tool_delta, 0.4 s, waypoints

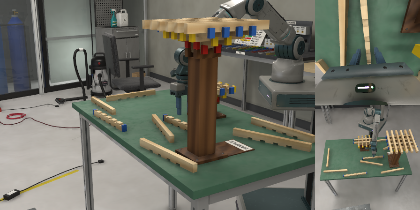R 104 435 1521, 0 100 -1, 85 0 53, 40. Base. Camera 1293, 0 26 97, 100 1 0

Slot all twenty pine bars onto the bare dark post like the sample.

R501500559500500500500 B500500500
